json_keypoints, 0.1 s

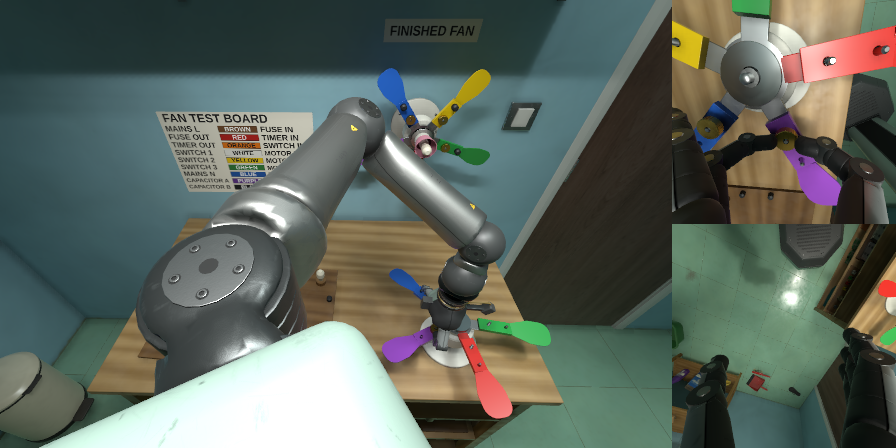R 522 -270 453, 0 0 -100, 0 100 0, 126, tips 0 -75 145, 23 74 147, 0 74 147, -23 74 147. L 462 289 115, 5 6 -100, -58 -81 -8, 17, tips 0 20 128, 23 -104 128, 0 -14 130, -23 -103 128. Base. Head 64 42. Camera 93 75 783, 32 66 -67, 90 -44 0
{"right": {"points": [522.1, -270.4, 572.7, 521.8, -343.5, 452.8, 521.8, -197.4, 452.7], "thumb": [0.0, -75.3, 145.1], "index": [23.0, 73.6, 146.7], "middle": [0.0, 73.6, 146.7], "ring": [-23.0, 73.6, 146.7]}, "left": {"points": [456.2, 281.4, 234.6, 451.4, 273.9, 113.6, 472.6, 303.9, 116.5], "thumb": [0.0, 20.1, 127.9], "index": [23.0, -103.5, 128.3], "middle": [0.0, -14.5, 129.7], "ring": [-23.0, -103.3, 128.0]}, "base": [0.0, 0.0, 0.000], "head": [1.114, 0.739]}

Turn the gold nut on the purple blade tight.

{"right": {"points": [521.8, -270.5, 572.8, 521.6, -343.6, 452.8, 521.7, -197.5, 452.8]}, "left": {"points": [455.2, 281.5, 232.8, 454.6, 280.1, 112.3, 467.1, 298.0, 114.0], "thumb": [0.0, 20.1, 126.9], "index": [23.0, -104.5, 128.3], "middle": [0.0, -13.5, 129.7], "ring": [-23.0, -103.2, 128.0]}}
